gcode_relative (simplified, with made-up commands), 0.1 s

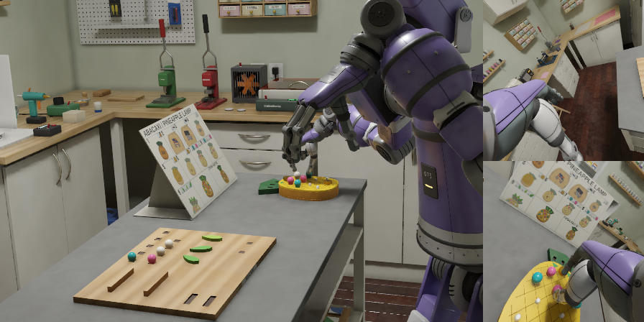R -18 -746 944, 3 -5 -100, 69 -73 6, 19, tips 15 23 124, 15 71 125, 6 44 68, -10 40 62. L 426 234 1282, 0 0 -100, -100 0 0, 96, tips 15 12 123, 21 -106 124, 4 -106 125, -13 -107 122. Base. Camera 954 1235 1569, -35 -90 -26, -93 37 -4

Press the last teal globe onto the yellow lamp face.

T1 G91 G1 X23.0 Y11.3 Z2.9 A0.4 B0.2 C0.5 S19.6
T1 M100 (middle) 0.0 0.0 -1.6
